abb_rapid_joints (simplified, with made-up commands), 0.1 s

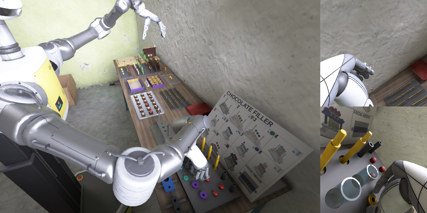R joints 57 55 -66 82 -134 100 -74, 616 -385 33, -18 -6 -98, 31 -95 0, 16, tips 16 28 122, 18 74 123, 7 47 81, -11 44 71. L joints 79 65 -42 112 73 -98 59, 656 250 472, 0 0 -100, -100 0 0, 104, tips 9 10 133, 25 -112 135, 6 -113 135, -11 -113 131. Torso joints 743. Base. Camera 371 -698 697, 24 76 -60, 94 -33 -4
T_ROB_R: MoveAbsJ [57.2,54.7,-66.0,81.8,-133.9,100.1,-73.7], v10, fine, tool0;
T_ROB_R: g_MoveTo 16.0;
T_ROB_R: Set_thumb [16.0,28.2,122.0];
T_ROB_R: Set_index [17.6,73.6,123.3];
T_ROB_R: Set_middle [7.1,47.1,80.5];
T_ROB_R: Set_ring [-10.9,43.6,71.3];
T_ROB_L: MoveAbsJ [79.3,65.1,-41.6,112.5,73.0,-97.5,59.4], v10, fine, tool0;
T_ROB_L: g_MoveTo 103.7;
T_ROB_L: Set_thumb [8.8,9.9,133.1];
T_ROB_L: Set_index [24.9,-112.5,134.8];
T_ROB_L: Set_middle [6.5,-112.5,135.3];
T_ROB_L: Set_ring [-11.4,-113.3,131.3];
Set_torso [743.4];
Set_base [0.0,0.0,0.0];

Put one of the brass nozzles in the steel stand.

T_ROB_R: g_MoveTo 10.0;
T_ROB_R: Set_thumb [17.0,33.2,122.0];
T_ROB_R: Set_index [18.6,69.6,123.3];
T_ROB_R: Set_middle [7.1,47.1,80.6];
T_ROB_R: Set_ring [-10.8,43.5,70.5];
Set_base [-0.1,0.1,0.0];
